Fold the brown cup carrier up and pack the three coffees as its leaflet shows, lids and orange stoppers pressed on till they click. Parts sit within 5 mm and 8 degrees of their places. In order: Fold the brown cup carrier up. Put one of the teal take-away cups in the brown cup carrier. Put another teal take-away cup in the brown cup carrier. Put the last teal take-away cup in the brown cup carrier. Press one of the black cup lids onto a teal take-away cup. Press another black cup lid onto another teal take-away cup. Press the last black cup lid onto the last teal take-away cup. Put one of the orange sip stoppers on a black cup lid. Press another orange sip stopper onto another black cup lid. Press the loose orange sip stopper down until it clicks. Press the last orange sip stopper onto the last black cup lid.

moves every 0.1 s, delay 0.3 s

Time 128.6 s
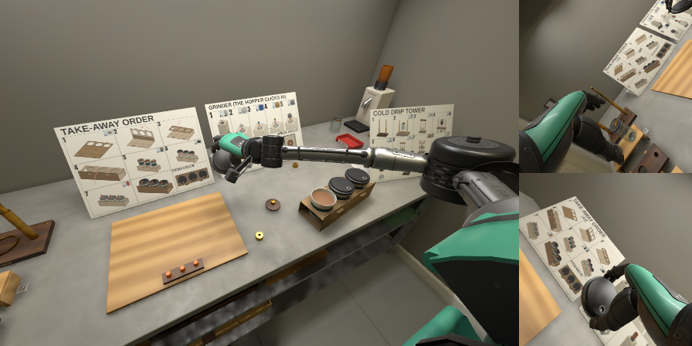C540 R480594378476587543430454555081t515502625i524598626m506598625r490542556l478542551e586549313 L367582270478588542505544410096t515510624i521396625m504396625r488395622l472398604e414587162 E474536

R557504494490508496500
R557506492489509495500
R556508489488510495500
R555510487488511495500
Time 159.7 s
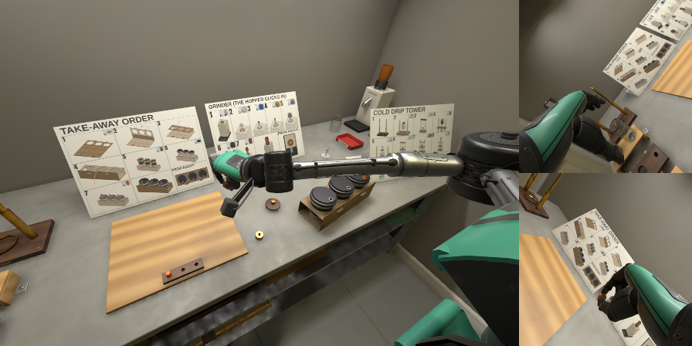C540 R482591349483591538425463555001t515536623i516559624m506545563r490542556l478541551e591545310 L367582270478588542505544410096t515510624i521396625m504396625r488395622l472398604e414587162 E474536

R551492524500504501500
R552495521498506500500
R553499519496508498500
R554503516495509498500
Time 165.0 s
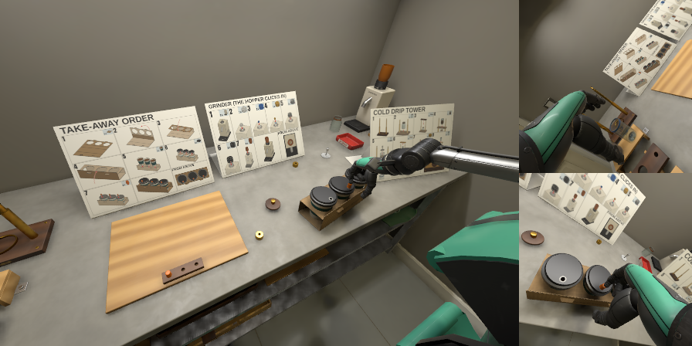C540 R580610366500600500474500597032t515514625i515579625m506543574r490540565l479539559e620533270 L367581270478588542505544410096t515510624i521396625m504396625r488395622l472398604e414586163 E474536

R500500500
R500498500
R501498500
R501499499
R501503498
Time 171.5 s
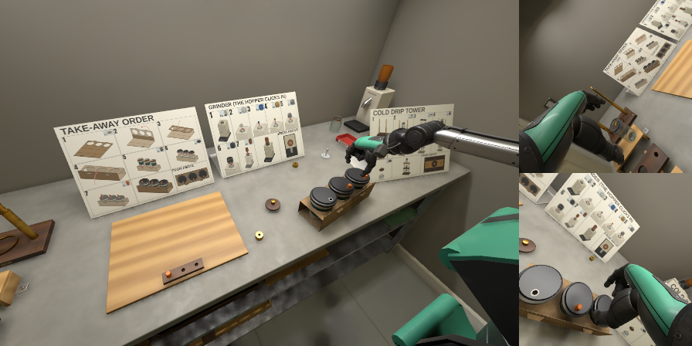C540 R577598378502599517453486587032t515514625i515579625m506543574r490540566l479539559e618535274 L367582270478588542505544410096t515510624i521396625m504396625r488395622l472398604e414587163 E474536

R443492488508486501500
R443493487507486502500
R444494487507487502500
R444495485506488502500
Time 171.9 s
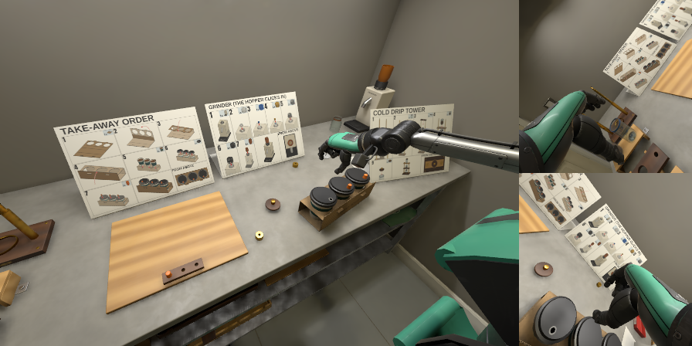C540 R553593375498596529436476573032t515514625i515579625m506543574r490540566l479539559e618534275 L367582270478588542505544410096t515510624i521396625m504396625r488395622l472398604e414587163 E474536

R444497484506488502500
R445498483505488502500
R445499482504489502500
R445500480503490502500
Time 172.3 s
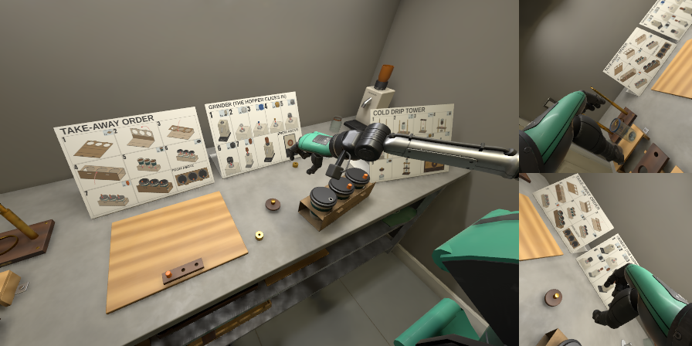C540 R530591369489592537425468558032t515514625i515579625m506543574r490540566l479539559e615536282 L367582270478588542505544410096t515510624i521396625m504396625r488395622l472398604e414587162 E474536

R445502479503490502500
R446503478502491501500e479507528
R447503477502492501500
R448504475501493500500
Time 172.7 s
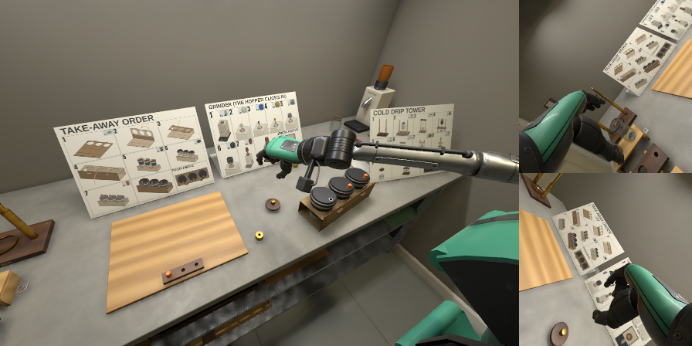C540 R507590361481590540418463543032t515514625i515579625m506543574r490540566l479539559e610539291 L367582270478588542505544410096t515510624i521396625m504396625r488395622l472398604e414587162 E474536

R449508472499494500500 L500499500
R452511469497496499500
R456516466496498497500
R460519464494501496500e461515522
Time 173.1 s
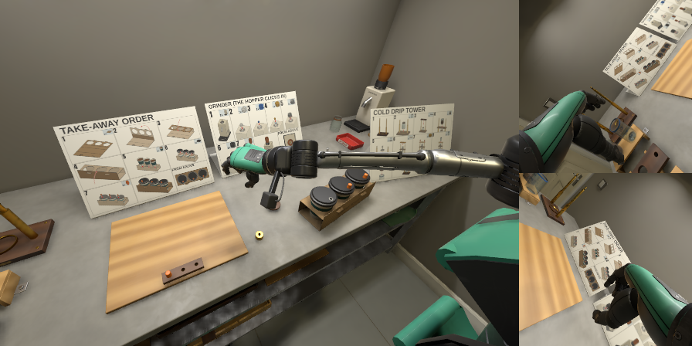C540 R485592351476589539413463533032t515514625i515579625m506543574r490540566l479539559e600542303 L367581270478588542505544410096t515510624i521396625m504396625r488395622l472398604e414586162 E474536

R463522462492503495500e458514520
R466524460490504494500e455515517
R469527458489505494500e454519513
R472529458488507494500e454520509
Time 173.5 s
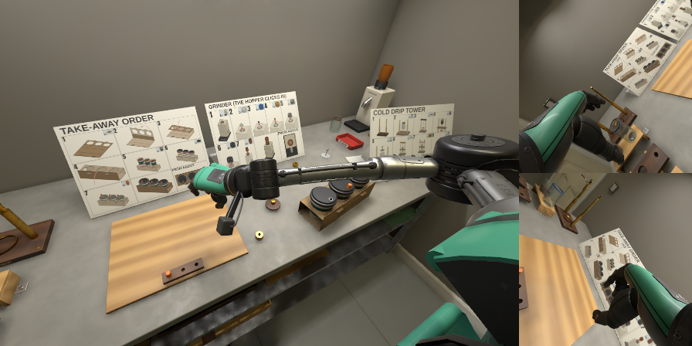C540 R467599337480593532412469535032t515514625i515579625m506543574r490540566l479539559e585549313 L367582270478588542505544410096t515510624i521396625m504396625r488395622l472398604e414587162 E474536

R475531459488508493500
R477531460487508493500
R481532462487508494500
R487526471490506496500
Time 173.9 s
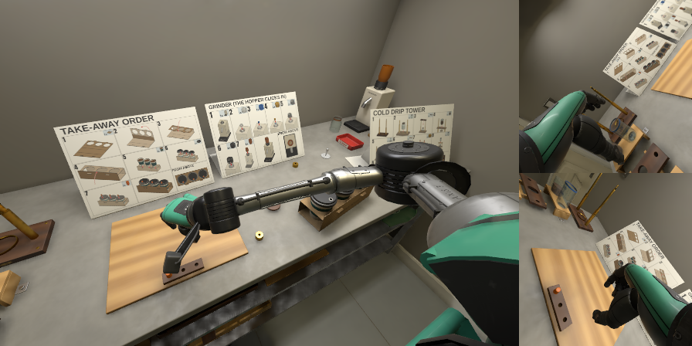C540 R455611320491598517413483546032t515514625i515579625m506543574r490540566l479539559e567556319 L367582270478588541505544410096t515510624i521396625m504396625r488395622l472398604e414587162 E474536

R492520481494504497500
R496511491497502499500
R499505496
hold
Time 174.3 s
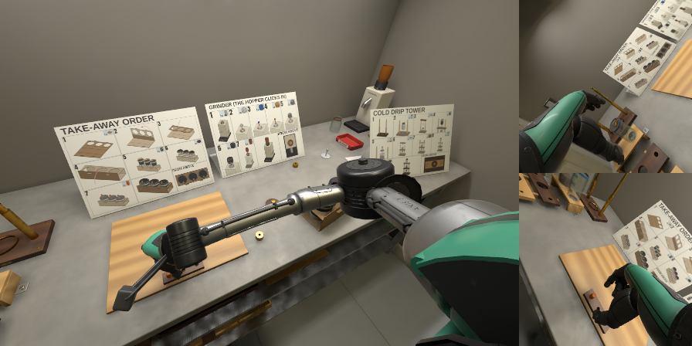C540 R449623306499600502417498556032t515514625i515579625m506543574r490540566l479539559e551565318 L367582270478588542505544410096t515510624i521396625m504396625r488395622l472398604e414587163 E474536

R500500500500500500500
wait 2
R496506508t500503500i500497500
R493514514t500509500i500492500e495500500
R494520512t500504500i500496500
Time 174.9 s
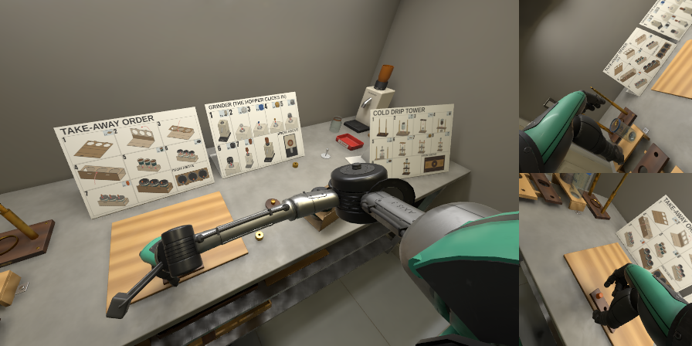C540 R448625304500600500418500557032t515514625i515579625m506543574r490540566l479539559e549567317 L367582270478588542505544410096t515510624i521396625m504396625r488395622l472398604e414587163 E474536

R497520506t501517497i502484497m500500498r500501498l500500499
R500514502t500503500i500496500m500500501r500501500l500500501
Rt500501500i500499500m500500501r500500501l500500501
R500500500t500513497i501488497m500500499r500500499l500500499
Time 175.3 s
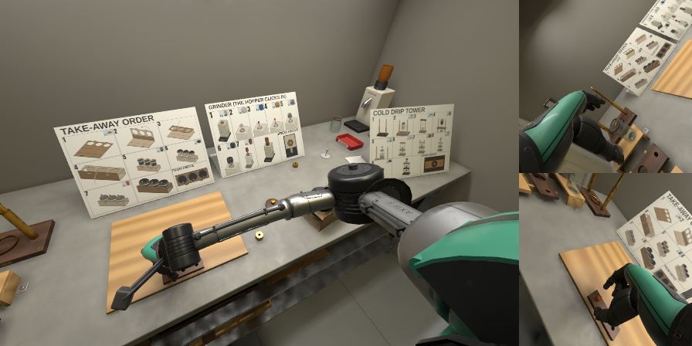C540 R446630308500600500418500557023t515520625i515573625m506543574r490540566l479539559e547567317 L367582270478588542505544410096t515510624i521396625m504396625r488395622l472398604e414587162 E474536

Rt499500500i499500500m500501500r500499500l501500500
Rt500507498i500494499m500500499r500500499l500500499
Rt500492502i499508502m500500501r500500501l500500501
Rt500501501i500500501
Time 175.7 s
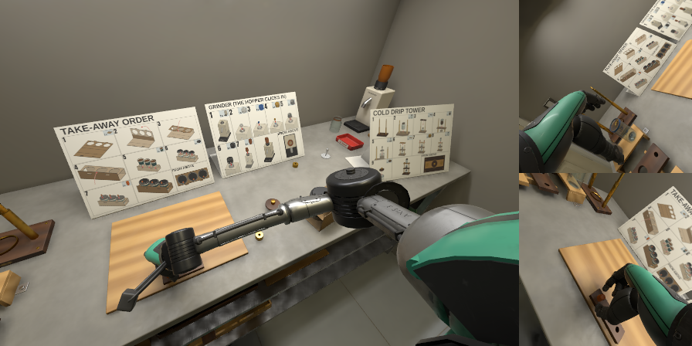C540 R445634308500600500418500557011t516528624i516565624m506543574r490540566l478539560e547569316 L367582270478588542505544410096t515510624i521396625m504396625r488395622l472398604e414587163 E474536

Ri500499501
Rt500505500
Rt500505500i500496500
Rt500504500i500496500
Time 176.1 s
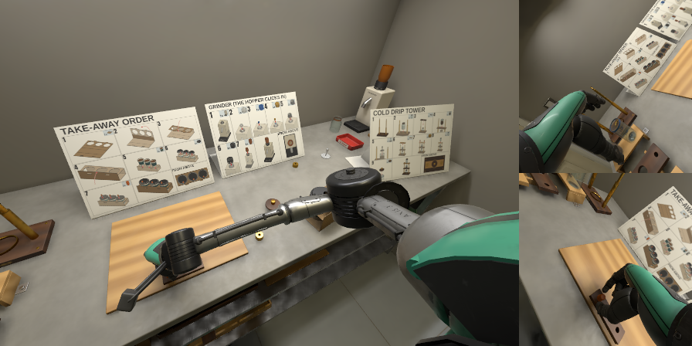C540 R445634308500600500418500557011t515529624i516565625m506543574r490540566l478539560e547569316 L367582270478588542505544410096t515510624i521396625m504396625r488395622l472398604e414587163 E474536

Rt500504500i500496500
Rt500499500i501495500
Rt500503499i500497499l501500499
Rt501509497i501493497m500500498r500500498l501500498
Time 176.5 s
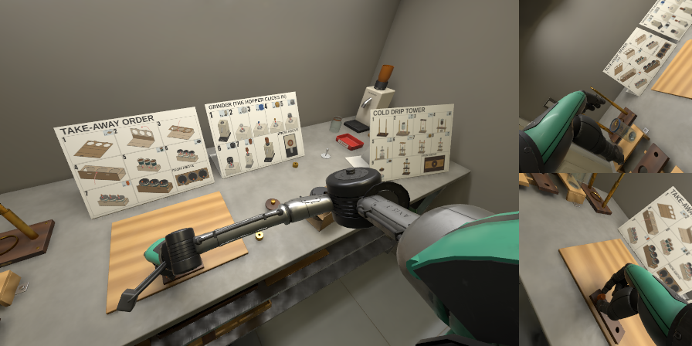C540 R445634308500600500418500557003t515534624i516561625m506543574r490540566l478539560e547569316 L367582270478588542505544410096t515510624i521396625m504396625r488395622l472398604e414587163 E474536

Rt502515495i502489495m500500497r500500497l501500497
R500497500t501515495i502488495m500500497r500500497
R500493500i502488496m500500497r500500497l501500497
R500487501t501513496m500500497r500500497
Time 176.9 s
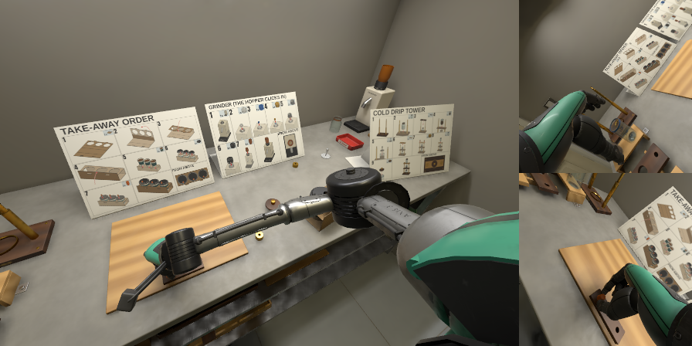C540 R445634308500600500418500557002t515534624i516558625m506544574r490540565l479539559e547569316 L367582270478588542505544410096t515510624i521396625m504396625r488395622l472398604e414587163 E474536

R501480503501500501500m500500497r500500497l500500498
R505473511504498502500m500500497r500500497l500500498
R511466522509495505500e523480508
R517464532512493507500m500500497r500501497l500501498
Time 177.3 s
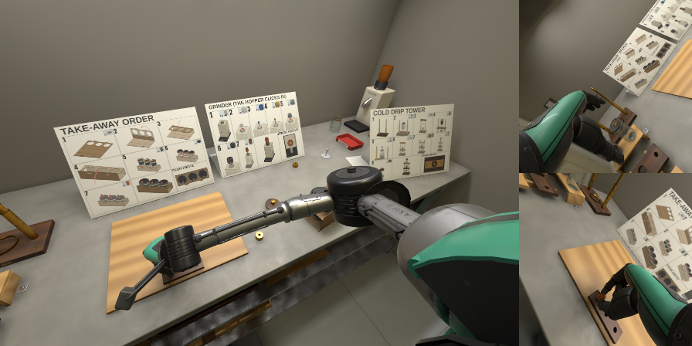C540 R445631308500600500418500557000t515536624i516558625m507544570r490540561l479539556e548568317 L367582270478588542505544410096t515510624i521396625m504396625r488395622l472398604e414587163 E474536

R521464536513493508500
R523466537512494508500m500500497l500501498
R525468537512494508500
R528470537511495507500m500501498r499501499l500501499
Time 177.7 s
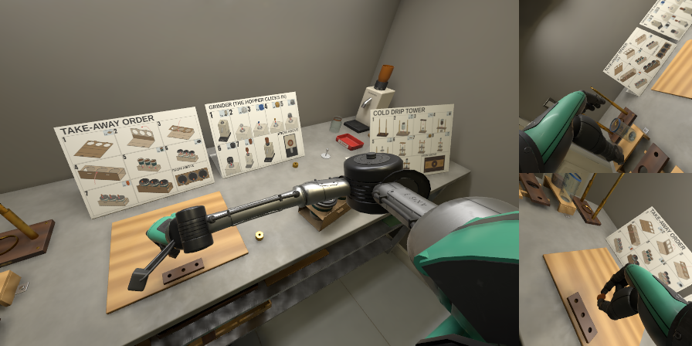C540 R449618317493599511415488552000t515536624i516558625m507544566r490540558l479539553e556561319 L367582270478588542505544410096t515510624i521396625m504396625r488395622l472398604e414587163 E474536

R531471537510496507500
R534473535509498506500e542481486
R537476534507499506500r500502499l500501500e540481483
R541481530505501504500
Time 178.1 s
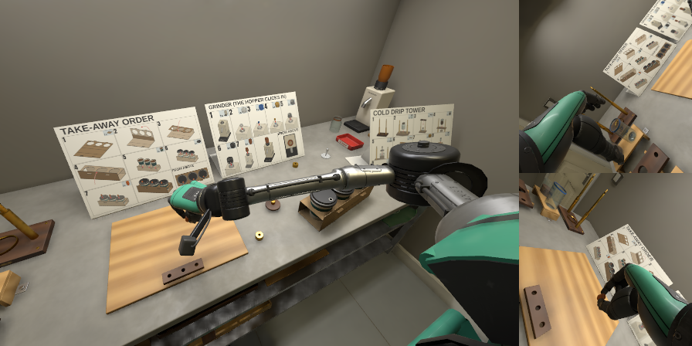C540 R459605333481594527414471541000t515536624i516558625m507544563r490541557l478541551e574554317 L367582270478588542505544410096t515510624i521396625m504396625r488395622l472398604e414587163 E474536

R546486526503504502500
R550490522500506500500
R552493520498508499500
R552495518497509498500
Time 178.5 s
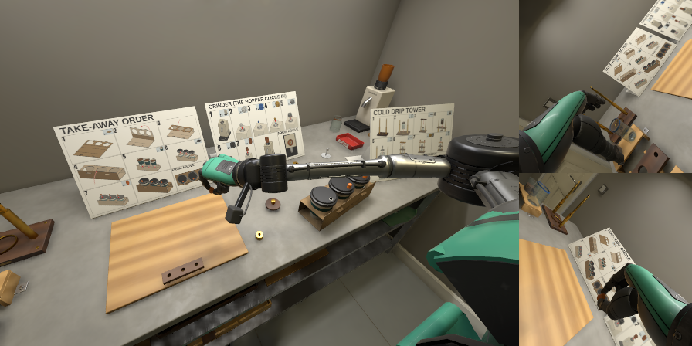C540 R474594347473589536416460536001t515536624i516558625m507545563r490543556l478542551e591547310 L367581270478588542505544410096t515510624i521396625m504396625r488395622l472398604e414587162 E474536

R552498515497509498500
R553500514495510497500
R554502512494511497500
R554504510493512497500
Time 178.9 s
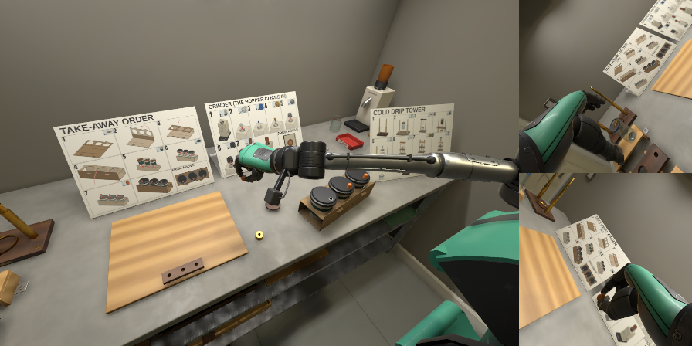C540 R495591355477590538420461545001t515536624i516558625m507545563r490543556l478542551e604541299 L367581270478588542505544410096t515510624i521396625m504396625r488395622l472398604e414587163 E474536

R554506507492513497500
R554508506490513496500
R553510504489513496500
R553513503488514497500e509496480
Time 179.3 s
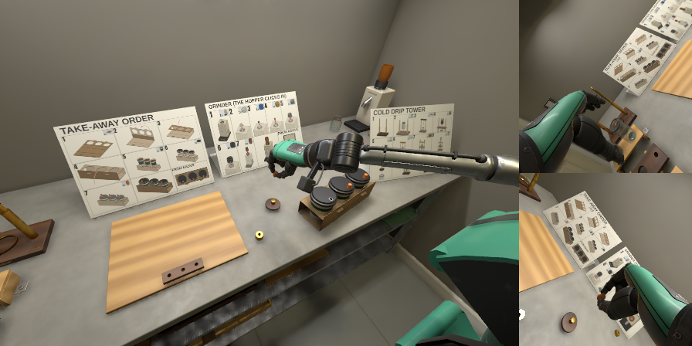C540 R517592360486593534426468559001t515536624i516558625m507545563r490543556l478542551e613537286 L367581270478588542505544410096t515510624i521396625m504396625r488395622l472398604e414587162 E474536

R552514501488514498500e508498480
R550515500488514498500t503513496
R546518498488514498500
R538517498489512499500
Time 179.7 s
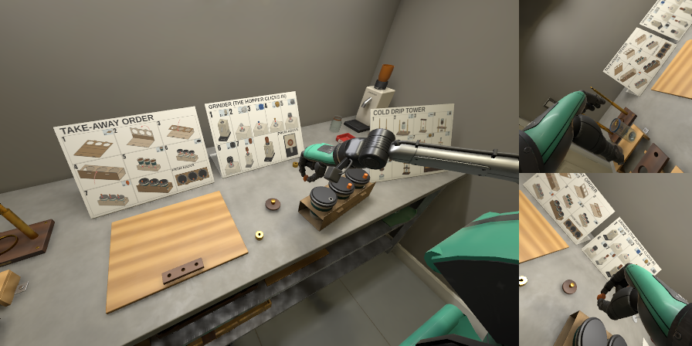C540 R540597361496598521438481576001t515536624i516558625m507545563r490543556l478542551e617534277 L367581270478588542505544410096t515510624i521396625m504396625r488395622l472398604e414587162 E474536

R527516497492508499500
R516511498495505500500
R507506499
hold
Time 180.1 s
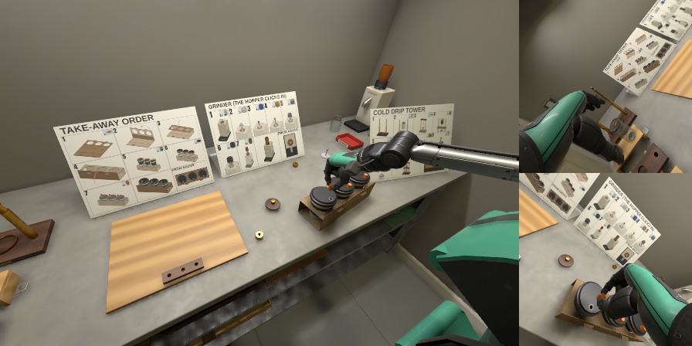C540 R558603360500600505454496589001t516536624i516559625m507545563r490543556l478542551e619533272 L367581270478588542505544410096t515510624i521396625m504396625r488395622l472398604e414587163 E474536

R500500500500500499500
hold
hold
R496503500
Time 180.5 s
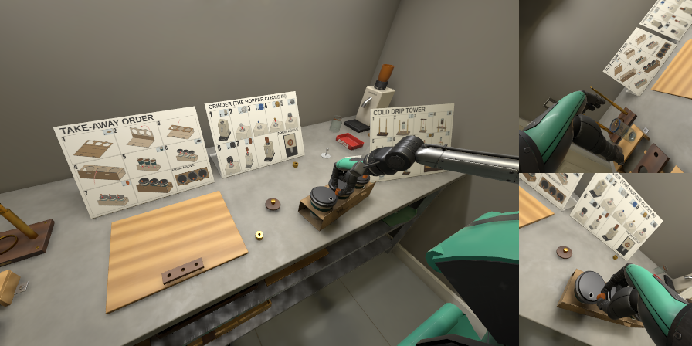C540 R563607360500600500458500591001t516536624i516559625m507545563r490543556l478542551e619533271 L367581270478588542505544410096t515510624i521396625m504396625r488395622l472398604e414587162 E474536

R493506500
R492509500
R494510500
R496511499
